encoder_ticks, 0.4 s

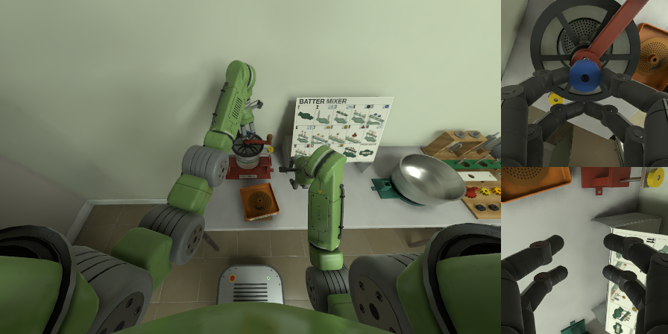R joints -3 -36 66 103 130 133 133, 463 -183 262, 47 1 -88, 88 1 47, 39, tips 18 -28 146, 18 27 146, -18 27 146, -18 -27 146. L joints -17 46 37 31 119 149 166, 643 26 295, 0 0 -100, -86 -51 0, 24, tips 18 20 146, 18 -20 146, -18 -6 142, -18 6 142. Torso joints 838. Base. Head 0 55. Camera 105 -2 814, 58 0 -82, 0 -100 0
2016,1636,2802,3224,3531,3562,3559,39,18,-28,146,18,27,146,-18,27,146,-18,-27,146,1856,2566,2465,2406,3399,3747,3939,24,18,20,146,18,-20,146,-18,-6,142,-18,6,142,838,0,0,2048,2045,2670

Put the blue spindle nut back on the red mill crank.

2017,1637,2802,3224,3531,3562,3559,39,18,-28,147,18,27,146,-18,28,146,-18,-27,146,1856,2564,2449,2419,3410,3734,3950,9,19,6,141,18,-1,139,-18,-3,139,-18,2,139,837,0,0,2048,2046,2671
